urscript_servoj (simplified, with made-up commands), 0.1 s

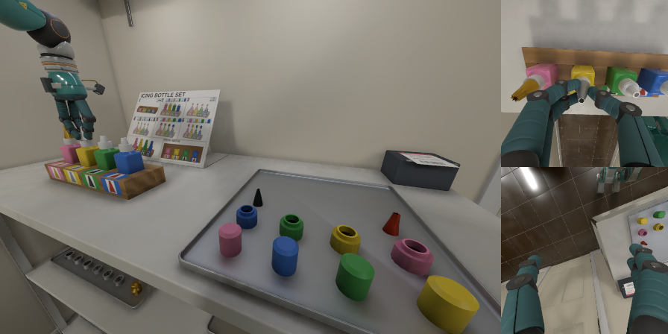R joints -15 141 45 87 -44 96 117, 398 -317 367, 1 0 -100, 0 100 0, 126, tips 0 -75 146, 12 74 147, -12 74 147. L joints 56 121 -76 77 -56 72 -104, 254 708 136, 1 -1 -100, 31 -95 1, 8, tips 0 13 145, 12 -13 147, -12 -12 147. Torso joints 474. Base. Head 39 20. Camera 180 59 206, 73 59 -34, 63 -78 0
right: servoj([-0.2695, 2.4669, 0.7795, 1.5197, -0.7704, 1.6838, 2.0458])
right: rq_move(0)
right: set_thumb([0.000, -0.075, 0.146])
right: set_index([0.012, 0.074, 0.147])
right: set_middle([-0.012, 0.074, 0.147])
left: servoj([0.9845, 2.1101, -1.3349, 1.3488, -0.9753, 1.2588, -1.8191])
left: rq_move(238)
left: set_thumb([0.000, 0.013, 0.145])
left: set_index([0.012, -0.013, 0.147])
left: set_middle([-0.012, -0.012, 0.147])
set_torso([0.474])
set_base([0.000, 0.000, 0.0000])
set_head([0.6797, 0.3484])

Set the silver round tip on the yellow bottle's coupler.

left: rq_move(255)
left: set_thumb([0.000, 0.012, 0.145])
left: set_index([0.012, -0.013, 0.146])
left: set_middle([-0.012, -0.011, 0.146])
set_base([0.000, 0.000, 0.0002])
